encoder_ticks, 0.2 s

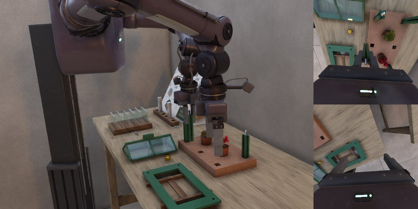R joints 107 64 -123 116 -70 -1 136, 407 -297 1081, 0 0 -100, 4 -100 0, 110. L joints 84 29 -109 111 -71 -13 105, 366 84 1014, 0 1 -100, 91 40 0, 20. Torso joints 930. Base. Camera 308 -1023 1391, -6 96 -27, 100 4 -7
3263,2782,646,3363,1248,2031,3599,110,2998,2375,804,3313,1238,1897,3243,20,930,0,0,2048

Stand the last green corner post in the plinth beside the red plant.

3262,2782,646,3363,1249,2031,3599,110,2978,2258,818,3162,1247,1925,3216,0,930,0,0,2048
